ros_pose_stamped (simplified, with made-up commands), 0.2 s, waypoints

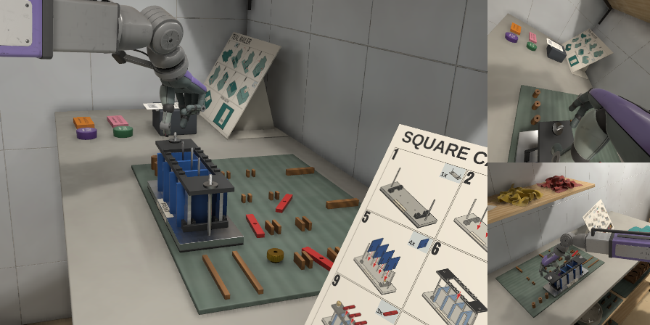R 659 265 945, 0 0 -100, 70 72 0, 50, tips 18 9 118, 18 91 119, 5 57 113, -9 31 79, -18 32 70. Base. Camera 300 -744 1229, 43 84 -32, 90 -44 4
pose: {position: {x: 0.6594, y: 0.2650, z: 0.9449}, orientation: {x: -0.375, y: -0.927, z: -0.001, w: 0.003}}
gripper: {position: 0.0502}
thumb: {thumb_x: 0.0176, thumb_y: 0.0086, thumb_z: 0.1180}
index: {index_x: 0.0180, index_y: 0.0907, index_z: 0.1192}
middle: {middle_x: 0.0050, middle_y: 0.0568, middle_z: 0.1128}
ring: {ring_x: -0.0087, ring_y: 0.0312, ring_z: 0.0786}
little: {little_x: -0.0181, little_y: 0.0324, little_z: 0.0702}
base: {forward: 0.0000, left: 0.0000, turn_left: 0.000}

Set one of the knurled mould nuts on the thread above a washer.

pose: {position: {x: 0.6591, y: 0.2652, z: 0.9453}, orientation: {x: -0.375, y: -0.927, z: -0.001, w: 0.003}}
gripper: {position: 0.0931}
thumb: {thumb_x: 0.0165, thumb_y: -0.0095, thumb_z: 0.1215}
index: {index_x: 0.0226, index_y: 0.1015, index_z: 0.1200}
middle: {middle_x: 0.0060, middle_y: 0.1012, middle_z: 0.1231}
ring: {ring_x: -0.0083, ring_y: 0.0316, ring_z: 0.0779}
little: {little_x: -0.0178, little_y: 0.0329, little_z: 0.0709}
base: {forward: 0.0000, left: -0.0001, turn_left: 0.000}
